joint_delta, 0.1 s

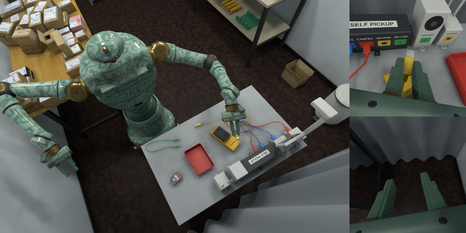R joints 50 121 -52 133 83 -24 -143, 445 -443 179, 74 9 -67, 13 -99 0, 40. L joints 56 57 -29 92 -131 63 -19, 675 378 141, 76 -26 -59, -33 -94 -1, 14. Torso joints 227. Base. Camera 886 27 1104, -43 12 -90, 47 88 -11

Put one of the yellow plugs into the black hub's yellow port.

R500500500500500501499500 L542438443412387524566493
